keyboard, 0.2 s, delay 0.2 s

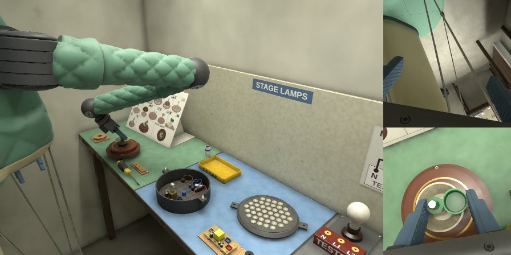R -354 572 1206, 46 82 35, 61 0 -80, 49. L -746 687 1053, 48 74 -47, 86 -50 9, 110. Base. Camera 679, -1 41 91, 100 2 0

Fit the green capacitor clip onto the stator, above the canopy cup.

R> d1 f4 x10
